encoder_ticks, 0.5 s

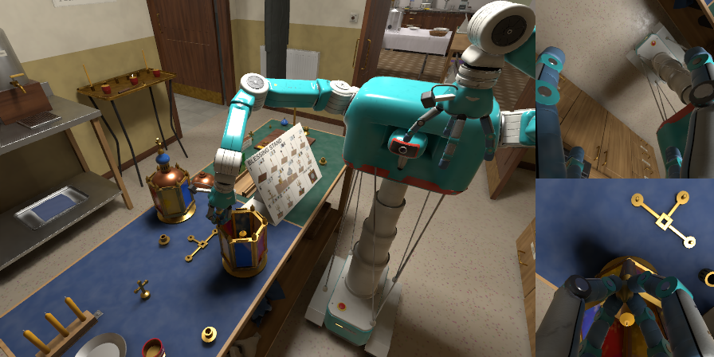R joints 87 68 -102 79 -88 63 39, 555 -455 1015, 17 -17 -97, -97 15 -20, 10, tips 0 -13 123, 13 0 123, 0 11 123, -11 0 122. L joints 114 35 -58 74 -67 116 -17, 414 67 1359, 0 0 -100, 0 -100 0, 126, tips 0 73 123, 73 0 123, 0 -73 123, -73 0 123. Torso joints 540. Base. Camera 1017 -3 1645, -69 -40 -60, -50 87 -1
3036,2827,888,2949,1052,2765,2489,10,0,-13,123,13,0,123,0,11,123,-11,0,122,3347,2447,1385,2888,1286,3366,1853,126,0,73,123,73,0,123,0,-73,123,-73,0,123,540,0,0,2048

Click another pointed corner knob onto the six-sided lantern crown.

3027,2821,888,2942,1059,2768,2489,0,0,0,116,-4,-1,113,0,-8,112,6,-1,112,3347,2447,1385,2889,1286,3366,1854,126,0,73,123,73,0,123,0,-73,123,-73,0,123,540,0,0,2048
